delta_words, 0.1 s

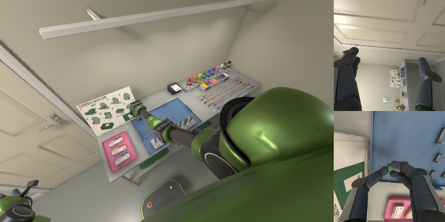R -263 848 575, 6 100 -4, 75 -7 -66, 3, tips 0 -10 144, 12 12 147, -12 7 144. L -641 511 23, -92 0 39, 0 100 0, 126, tips 0 75 145, 12 -74 147, -12 -74 147. Base. Head -33 52. Camera 899, 0 78 62, 100 0 0

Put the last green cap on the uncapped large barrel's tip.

R right 18 up 55 near 2 tipaway 0 close 3t500504499i500492497m500500500 L right 0 B500500500
